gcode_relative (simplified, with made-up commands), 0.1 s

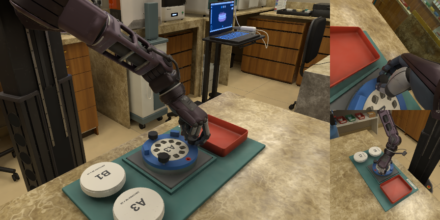R 549 -138 65, -2 0 -100, 100 -5 -2, 17, tips 15 25 104, 20 53 105, 5 55 104, -8 34 48, -18 34 43. Base. Camera 699 -678 427, -34 82 -45, 92 39 0

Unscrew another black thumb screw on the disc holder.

G91 G1 X-0.5 Y0.9 Z0.1 A-0.2 B0.2 C11.3 S1.2
M100 (thumb) 0.0 2.2 -2.0
M100 (index) 0.0 -1.2 -1.1
M100 (middle) 0.0 -2.0 -1.0
M100 (ring) -1.0 0.2 -0.8
